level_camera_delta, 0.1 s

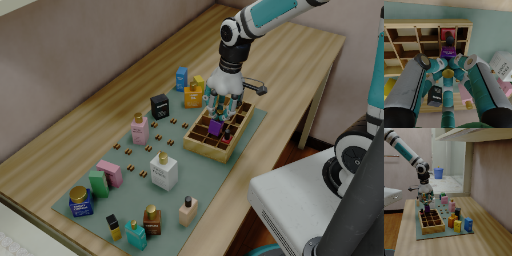R 84 645 748, -12 99 -6, -98 -13 -18, 13, tips 0 -15 146, 15 -5 146, 9 12 146, -8 11 145, -13 -5 146. Base. Camera 1545, 1 69 73, 100 -1 0

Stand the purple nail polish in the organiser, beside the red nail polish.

R497506498500497499502t500524484i468510474m481472474r518474476l532511473 B500500500
